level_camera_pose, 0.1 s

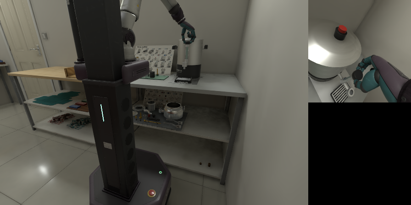R 246 -23 1147, -1 100 0, 100 1 7, 28, tips 14 26 124, 24 69 125, 7 69 125, -10 40 65, -21 39 58. Base. Camera 1044, -1 37 93, 100 2 0
R562494537499600500600501507028t500500500i500500500m500500500r500500500l500500500 B500500500

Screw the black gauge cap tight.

R562494537500600501586501450012t503517495i499493498m499494498r500500498l501500498
